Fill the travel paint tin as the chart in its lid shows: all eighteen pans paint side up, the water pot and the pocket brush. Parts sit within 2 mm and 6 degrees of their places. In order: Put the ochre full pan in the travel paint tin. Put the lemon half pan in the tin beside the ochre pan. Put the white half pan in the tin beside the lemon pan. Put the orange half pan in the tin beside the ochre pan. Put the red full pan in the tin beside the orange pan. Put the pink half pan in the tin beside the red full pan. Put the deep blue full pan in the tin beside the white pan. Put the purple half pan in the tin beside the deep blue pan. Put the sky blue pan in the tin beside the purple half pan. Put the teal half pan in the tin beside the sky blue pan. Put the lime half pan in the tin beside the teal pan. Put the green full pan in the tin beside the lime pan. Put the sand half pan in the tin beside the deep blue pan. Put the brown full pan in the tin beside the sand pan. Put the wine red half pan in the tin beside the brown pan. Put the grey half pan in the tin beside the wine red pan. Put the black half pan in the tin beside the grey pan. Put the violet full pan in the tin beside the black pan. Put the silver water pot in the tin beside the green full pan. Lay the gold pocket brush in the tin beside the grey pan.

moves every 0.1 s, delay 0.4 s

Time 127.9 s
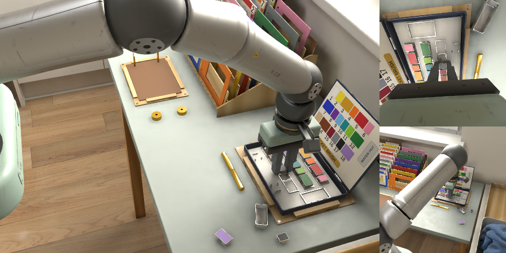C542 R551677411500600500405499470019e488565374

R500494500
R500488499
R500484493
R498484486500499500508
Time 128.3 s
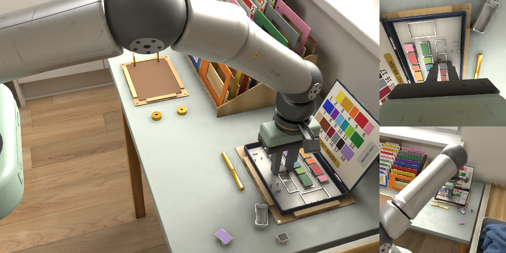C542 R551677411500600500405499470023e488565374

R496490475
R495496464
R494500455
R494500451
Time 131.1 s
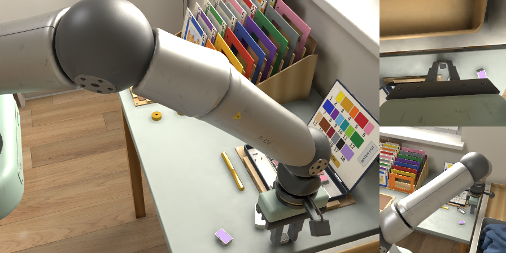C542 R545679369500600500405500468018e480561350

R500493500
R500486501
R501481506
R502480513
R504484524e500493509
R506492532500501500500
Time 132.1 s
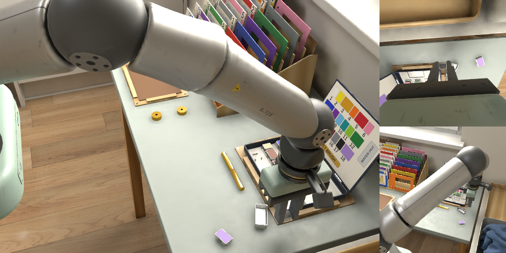C542 R547670379500600500405500468019e479557354

R506501536
R505501529
R504504519
R503508511500501500500
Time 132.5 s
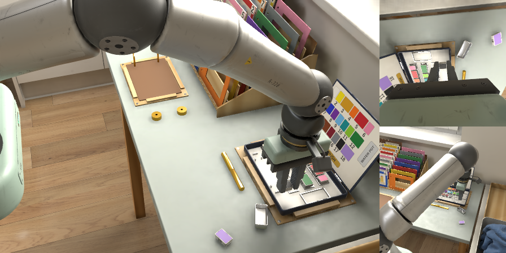C542 R550670397500600500405500469019e484559365

R501509505
R500507502
R500505499
R500504499
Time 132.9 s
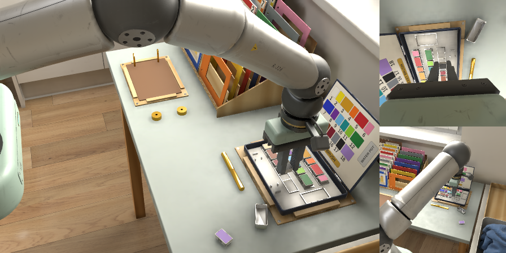C542 R552672406500600500405500469019e486562371

hold
hold
hold
R500503499
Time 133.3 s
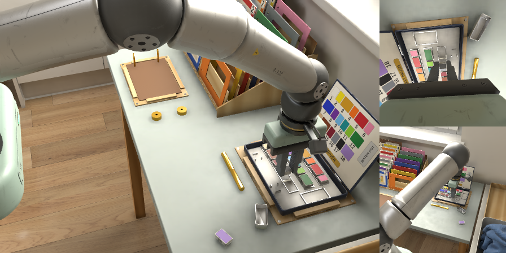C542 R552674407500600500405500470019e487563372

R500506499
R500508499
R500507500
hold
hold
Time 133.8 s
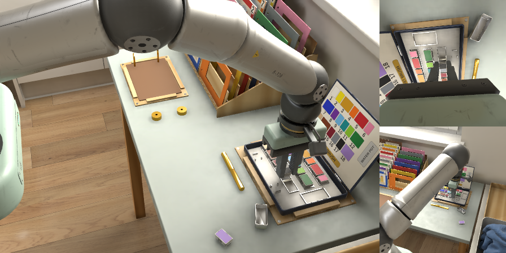C542 R552675406500600500405500470019e487564372

hold
R500500500501500500504
hold
R500500500500500500500
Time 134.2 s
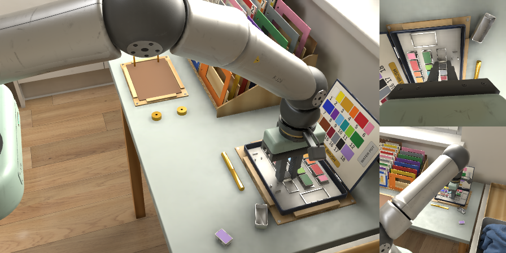C542 R552677406500600500405500470019e488565372

hold
R500497500
R500491500
R498485498500498500500
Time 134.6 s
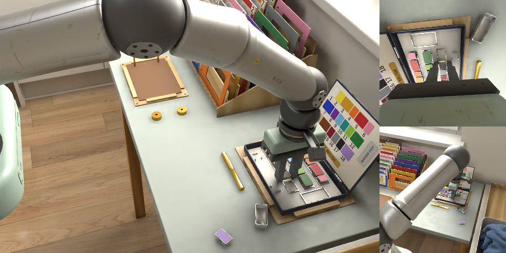C542 R552677406500600500405500470023e488565372

R494483493500496500500
R487486486500494500508
R480493479500493500500
R474499472500492500500e486483475
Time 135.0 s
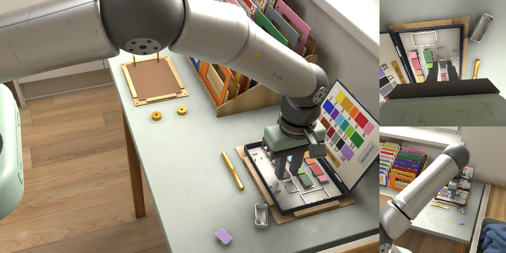C542 R552674406500600500405500468023e487562371

R469500467500492500500e483483472
R466500465500492500500
R465500465500491501500
R467500466500491501500
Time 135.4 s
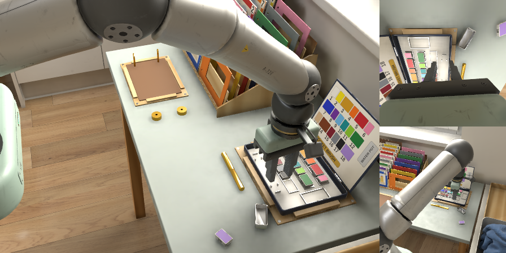C542 R544670397500600500409500459031e481555363

R469500467500492500500
R472502471500492500500
R477505477500492500500
R484507484500493501500
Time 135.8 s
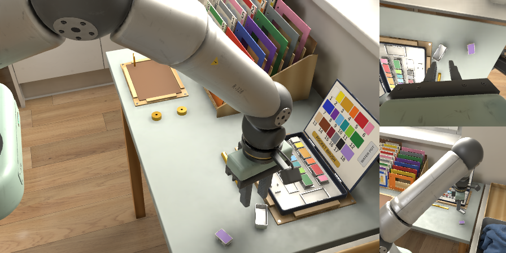C542 R527670380500600500416500446031e472547352

R491508490500494501500
R496508495499496500500
R498505498
R500502500
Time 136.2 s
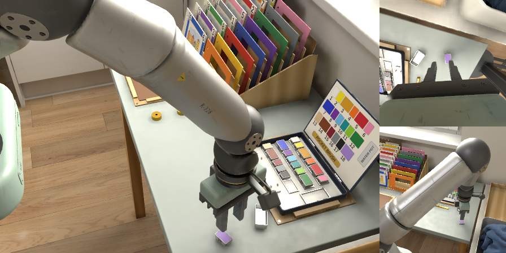C542 R519672372500600500422500438031e467544345

hold
hold
hold
R500506500
